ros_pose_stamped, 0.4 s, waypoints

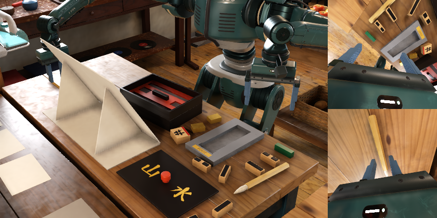R 513 -439 45, 0 0 -100, 99 -12 0, 37. L 333 370 170, 0 0 -100, 47 -88 0, 110. Base. Camera 1236 871 745, -60 -61 -51, -70 71 -2
right_pose: {position: {x: 0.5132, y: -0.4386, z: 0.0455}, orientation: {x: -0.747, y: -0.665, z: 0.000, w: 0.000}}
right_gripper: {position: 0.0365}
left_pose: {position: {x: 0.3330, y: 0.3698, z: 0.1697}, orientation: {x: -0.970, y: -0.242, z: -0.003, w: 0.001}}
left_gripper: {position: 0.1100}
base: {forward: 0.0000, left: 0.0000, turn_left: 0.000}

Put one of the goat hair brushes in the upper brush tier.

right_pose: {position: {x: 0.5124, y: -0.4384, z: 0.0169}, orientation: {x: -0.747, y: -0.665, z: 0.000, w: 0.001}}
left_pose: {position: {x: 0.3329, y: 0.3696, z: 0.1699}, orientation: {x: -0.970, y: -0.242, z: -0.003, w: 0.001}}
